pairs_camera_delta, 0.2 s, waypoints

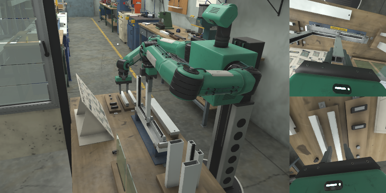R -153 -33 1623, -2 90 44, -95 11 -28, 40. L 20 -42 1162, -2 90 44, 30 43 -85, 30. Base. Camera 1577, 2 -90 -44

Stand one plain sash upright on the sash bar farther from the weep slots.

R: position x=+0 y=+0 z=+0 | L: position x=-1 y=+22 z=+11 rotation rx=+0.0 ry=-0.1 rz=+0.2 grip=-10 | base forward=+0 left=+0 turn_left=+0.0
